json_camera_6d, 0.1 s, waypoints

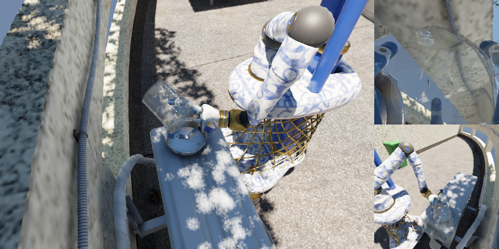R -45 -28 809, -100 -6 5, 6 -99 9, 119, tips 0 -65 148, 60 35 147, -59 34 147. Camera 728, -4 -64 -77
{"arm": {"position": [-0.045, -0.028, 0.809], "rotation": [-0.040, -0.089, -0.995, 0.063, -0.994, 0.087], "gripper": 0.119, "thumb": [0.000, -0.065, 0.148], "index": [0.060, 0.035, 0.147], "middle": [-0.059, 0.034, 0.147]}}

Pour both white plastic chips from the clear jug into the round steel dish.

{"arm": {"position": [-0.037, -0.024, 0.804], "rotation": [0.039, -0.013, -0.999, 0.119, -0.993, 0.018], "gripper": 0.104, "thumb": [-0.002, -0.064, 0.149], "index": [0.032, 0.029, 0.148], "middle": [-0.032, 0.031, 0.147]}}
